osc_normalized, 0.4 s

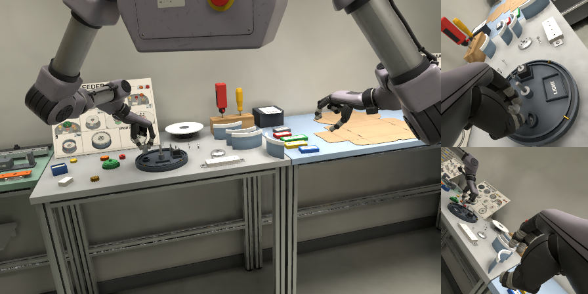R 430 -221 178, 25 51 -83, 37 74 56, 40, tips 15 19 124, 23 74 126, 5 75 125, -11 40 66, -27 38 60. L 421 413 72, 0 0 -100, -77 64 0, 11, tips 15 -35 123, 22 -62 125, 5 -61 125, -12 -43 55, -28 -40 51. Base. Camera -702 -228 503, 90 28 -34, 28 -96 -6

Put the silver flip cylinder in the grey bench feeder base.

[0.000, 0.000, 0.000, 0.000, 0.000, 0.000, 0.16, 0.000, 0.000, 0.000, 0.000, 0.000, 0.000, 0.000, 0.000, 0.000, 0.000, 0.000, 0.000, 0.000, 0.000, 0.000, 0.006, -0.020, -0.061, 0.000, 0.000, 0.000, 1.00, 0.000, 0.000, 0.000, 0.000, 0.000, 0.000, 0.000, 0.000, 0.000, 0.000, 0.000, 0.000, 0.000, 0.000, 0.000, 0.000, 0.000, 0.000]
